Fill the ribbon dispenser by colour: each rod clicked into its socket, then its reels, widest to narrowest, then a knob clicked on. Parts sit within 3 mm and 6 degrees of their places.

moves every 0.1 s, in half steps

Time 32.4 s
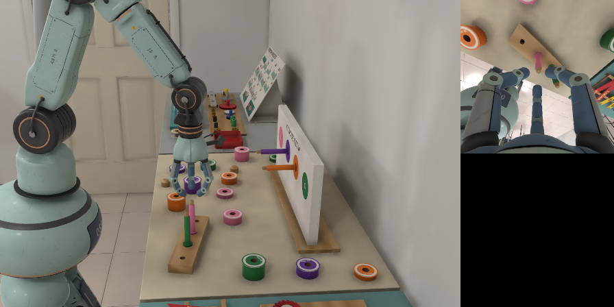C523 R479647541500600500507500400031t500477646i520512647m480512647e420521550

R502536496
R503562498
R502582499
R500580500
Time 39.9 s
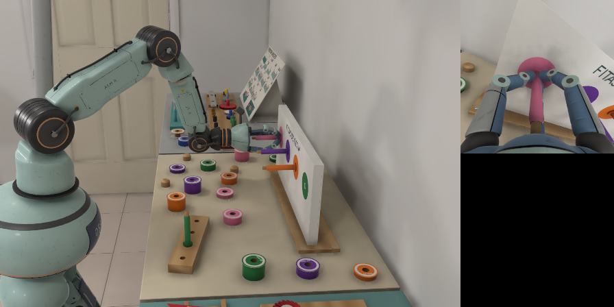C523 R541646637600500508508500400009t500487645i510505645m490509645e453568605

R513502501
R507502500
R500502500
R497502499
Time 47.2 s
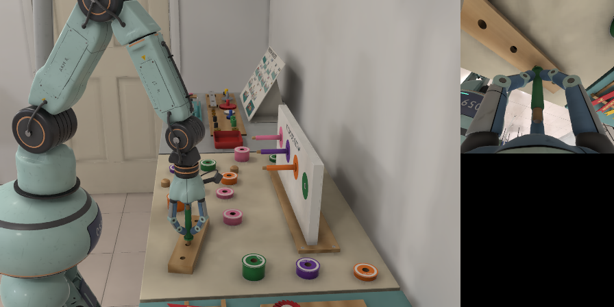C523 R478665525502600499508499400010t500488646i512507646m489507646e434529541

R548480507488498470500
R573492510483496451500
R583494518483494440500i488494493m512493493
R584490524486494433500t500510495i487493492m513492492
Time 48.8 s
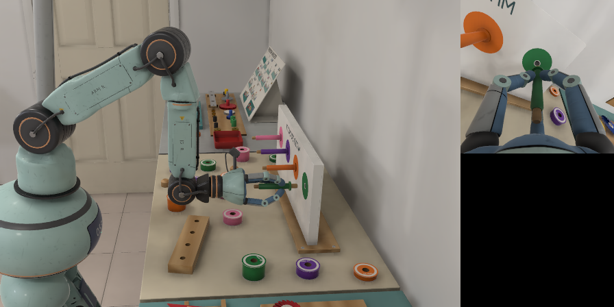C523 R536646547600500507507500400010t500488646i512507646m489507646e465560544

R512500500
hold
hold
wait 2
R506502501
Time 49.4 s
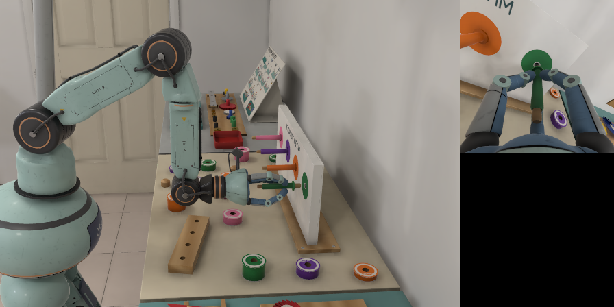C523 R537646546600500507507500400010t500488646i512507646m489507646e466560544

R508504502
R510504501
R511502502
R513500501
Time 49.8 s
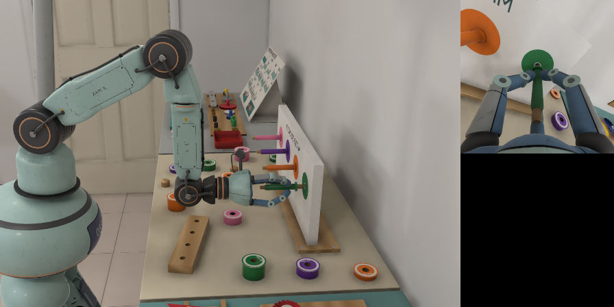C523 R539647547600500507507500400010t500488646i512507646m489507646e466561545

R516500502
R518500503
R520500501
R520498501
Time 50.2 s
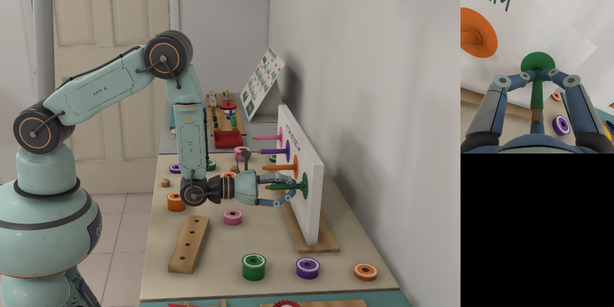C523 R543647547600500507507500400010t500488646i512507646m489507646e467562545

R517500501
R516500502
R520500501t500509495i487494493m512492493
R527500502t500510495i486493493m513491492
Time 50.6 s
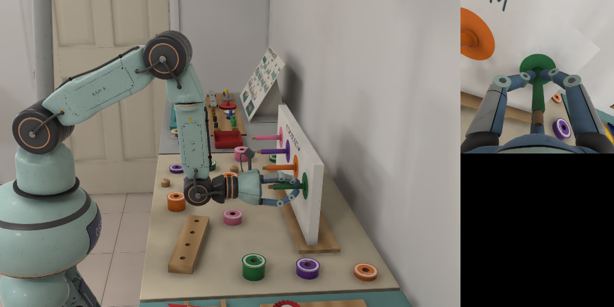C523 R545647547600500507507500400010t500488646i512507645m489507646e467562546

R530500502t500511495i484492492m515490491
R527500502t500511495m516491491
R524500501m516493491
Ri484492491m516492491
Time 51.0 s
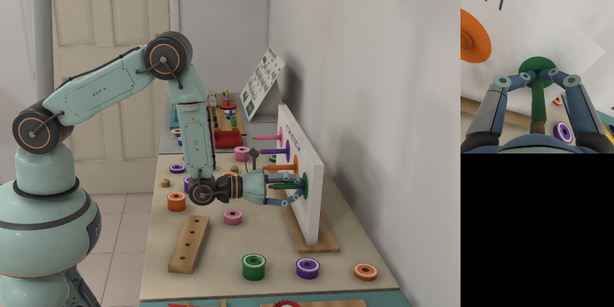C523 R548647548600500507507500400009t500489645i512506645m488505645e467563546

R522502500
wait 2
R517502501
R513502501
R506500501
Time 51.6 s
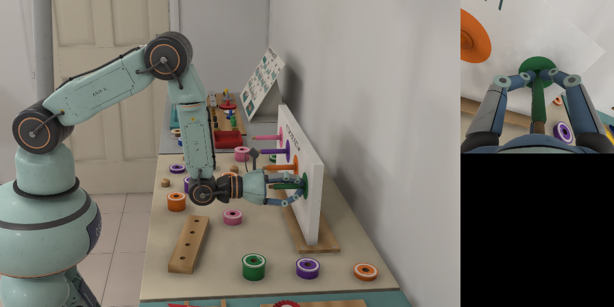C523 R548647548600500507507500400009t500488646i512506645m489505645e467563546

R500500500
R497502499
R494500499
Rt500509495i486493492m514493492
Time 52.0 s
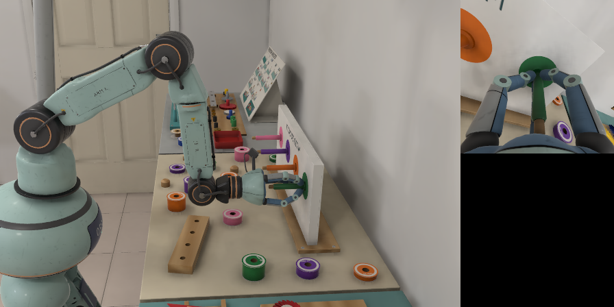C523 R547647548600500507507500400010t500488646i513506646m488505646e467562546

Rt500511494i484492491m516492491
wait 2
R497500499t500506497i491496496m509496496
R494500499t500499500i499500500m500500499
R475500497t500498500i502501500m498501500
R450500496t500496500i503502500m497502500
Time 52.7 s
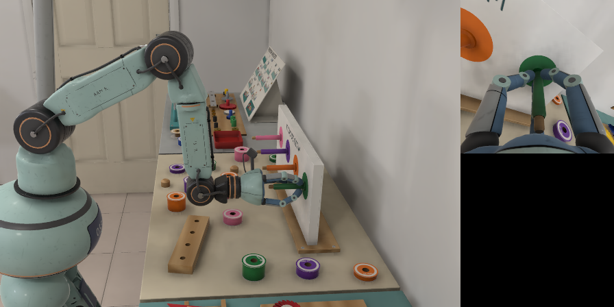C523 R545647547600500507507500400013t500486646i514507647m487506646e467562546

R426500495t500489500i509505499m491506500
R414500496t500477500i519512500m482511500
R427498504500498504500t500473500i523514500m477514500
R445496518500498514500i516510500
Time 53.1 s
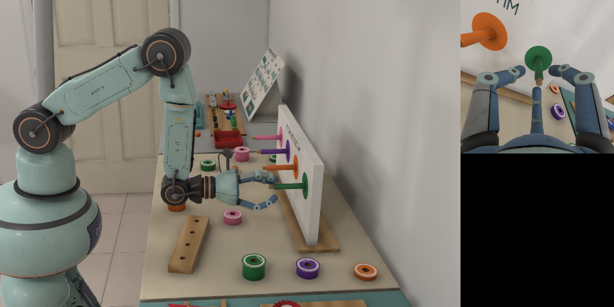C523 R529647547600502508508501400052t500465647i530517647m471516646e465559544

R450494551503494534500m490507500
R446498582505490552500t500497500i503502500m496503500
R437508595505488563500
R431520596506488568500
